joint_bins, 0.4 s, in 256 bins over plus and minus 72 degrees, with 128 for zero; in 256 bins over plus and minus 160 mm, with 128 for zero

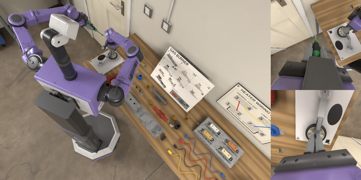R joints 98 3 63 69 84 81 -138, 539 26 76, 0 0 -100, 8 100 0, 7. L joints 120 58 53 98 102 51 131, 602 239 211, 40 -42 -82, -85 -50 -15, 25. Torso joints 818. Base. Camera -275 -451 1250, 44 13 -89, 40 -92 7

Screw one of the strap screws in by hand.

127 128 129 127 127 129 156 11 128 128 128 128 128 128 128 24 128 128 128 128
